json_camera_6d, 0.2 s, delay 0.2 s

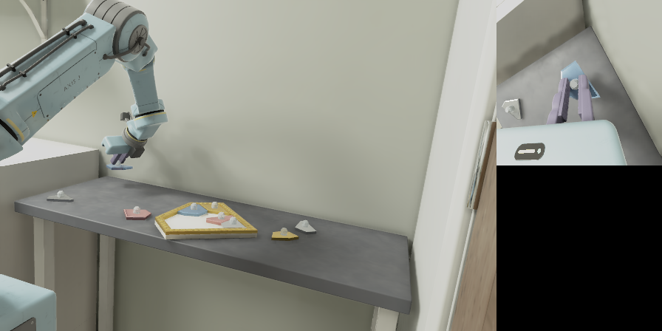R -371 -18 1150, -58 61 55, 63 -10 77, 14. Camera 329, 9 -97 -20
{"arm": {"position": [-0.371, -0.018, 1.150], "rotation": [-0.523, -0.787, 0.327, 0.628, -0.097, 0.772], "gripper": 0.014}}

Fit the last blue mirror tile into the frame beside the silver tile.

{"arm": {"position": [-0.334, -0.011, 1.113], "rotation": [-0.350, -0.804, 0.482, 0.833, -0.031, 0.553], "gripper": 0.000}}
